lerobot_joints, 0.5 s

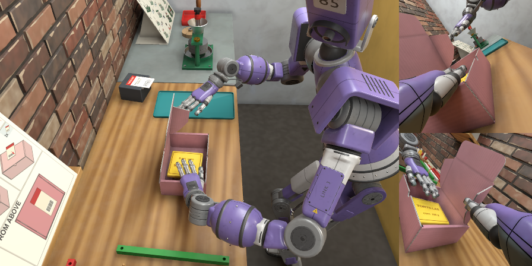R joints 21 38 -3 120 60 -56 -24, 455 -184 889, 25 20 -95, 71 63 32, 29, tips 55 104 74, 24 142 99, 4 153 102, -17 142 101. L joints 42 40 -36 88 102 -50 -74, 461 107 797, 12 -39 -91, -27 87 -41, 29, tips 54 -104 74, 27 -143 97, 4 -153 102, -18 -145 97. Torso joints 453. Base. Camera 395 828 1752, 4 -73 -69, -100 -4 -1
{"right_j1.pos": 20.6, "right_j2.pos": 37.8, "right_j3.pos": -2.9, "right_j4.pos": 119.6, "right_j5.pos": 60.0, "right_j6.pos": -56.2, "right_j7.pos": -23.9, "right_grip.pos": 30, "right_thumb_x.pos": 55.3, "right_thumb_y.pos": 103.9, "right_thumb_z.pos": 74.1, "right_index_x.pos": 24.5, "right_index_y.pos": 142.4, "right_index_z.pos": 98.6, "right_middle_x.pos": 4.3, "right_middle_y.pos": 153.2, "right_middle_z.pos": 102.4, "right_ring_x.pos": -17.2, "right_ring_y.pos": 142.3, "right_ring_z.pos": 100.9, "left_j1.pos": 42.2, "left_j2.pos": 40.3, "left_j3.pos": -35.9, "left_j4.pos": 87.6, "left_j5.pos": 101.9, "left_j6.pos": -49.7, "left_j7.pos": -73.8, "left_grip.pos": 30, "left_thumb_x.pos": 53.9, "left_thumb_y.pos": -104.2, "left_thumb_z.pos": 74.4, "left_index_x.pos": 27.0, "left_index_y.pos": -143.2, "left_index_z.pos": 96.9, "left_middle_x.pos": 3.9, "left_middle_y.pos": -153.0, "left_middle_z.pos": 102.0, "left_ring_x.pos": -17.7, "left_ring_y.pos": -144.6, "left_ring_z.pos": 97.4, "t1.pos": 452.6, "forward.pos": 0.0, "left.pos": 0.0, "turn_left.pos": 0.0}

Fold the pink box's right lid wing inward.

{"right_j1.pos": 19.3, "right_j2.pos": 34.6, "right_j3.pos": -4.0, "right_j4.pos": 123.5, "right_j5.pos": 52.1, "right_j6.pos": -56.9, "right_j7.pos": -17.9, "right_grip.pos": 31, "right_thumb_x.pos": 55.3, "right_thumb_y.pos": 103.8, "right_thumb_z.pos": 74.2, "right_index_x.pos": 30.5, "right_index_y.pos": 145.0, "right_index_z.pos": 95.1, "right_middle_x.pos": 4.4, "right_middle_y.pos": 153.4, "right_middle_z.pos": 102.3, "right_ring_x.pos": -17.4, "right_ring_y.pos": 145.0, "right_ring_z.pos": 97.0, "left_j1.pos": 41.6, "left_j2.pos": 39.7, "left_j3.pos": -35.9, "left_j4.pos": 86.8, "left_j5.pos": 101.7, "left_j6.pos": -49.3, "left_j7.pos": -75.3, "left_grip.pos": 30, "left_thumb_x.pos": 54.9, "left_thumb_y.pos": -104.2, "left_thumb_z.pos": 74.4, "left_index_x.pos": 27.1, "left_index_y.pos": -143.3, "left_index_z.pos": 96.8, "left_middle_x.pos": 3.9, "left_middle_y.pos": -153.0, "left_middle_z.pos": 102.0, "left_ring_x.pos": -18.1, "left_ring_y.pos": -144.4, "left_ring_z.pos": 97.0, "t1.pos": 452.3, "forward.pos": -0.1, "left.pos": 0.0, "turn_left.pos": 0.0}
